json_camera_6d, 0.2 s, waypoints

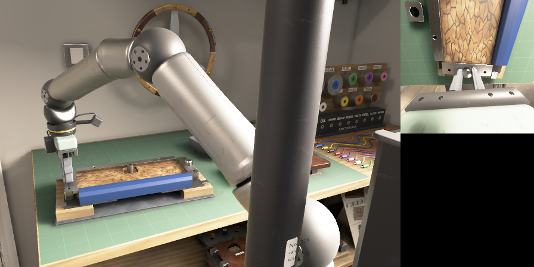R -357 113 903, -2 95 32, 50 29 -81, 22. Base. Camera 1333, 2 -95 -32
{"arm": {"position": [-0.357, 0.113, 0.903], "rotation": [0.864, -0.143, 0.483, 0.503, 0.289, -0.814], "gripper": 0.022}, "base": [0.000, 0.000, 0.000]}

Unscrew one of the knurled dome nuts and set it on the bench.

{"arm": {"position": [-0.357, 0.113, 0.903], "rotation": [0.509, -0.267, 0.818, 0.860, 0.182, -0.476], "gripper": 0.000}, "base": [0.000, 0.000, 0.000]}
